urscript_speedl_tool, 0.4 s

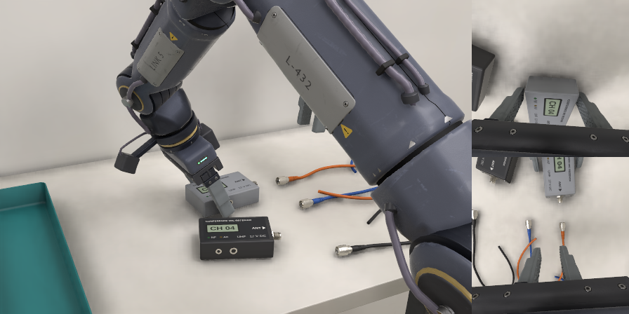R 128 341 862, -11 99 -7, -52 0 85, 28. L -29 446 798, 37 90 22, -52 0 86, 80. Camera 1263, 1 43 90, 100 -2 0

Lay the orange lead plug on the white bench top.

speedl(in_tool([0.000, 0.000, 0.000, 0.00, 0.00, 0.00]), a=5) # right
rq_move(190) # right
speedl(in_tool([-0.004, 0.000, -0.006, 0.00, 0.00, 0.00]), a=5) # left
rq_move(64) # left
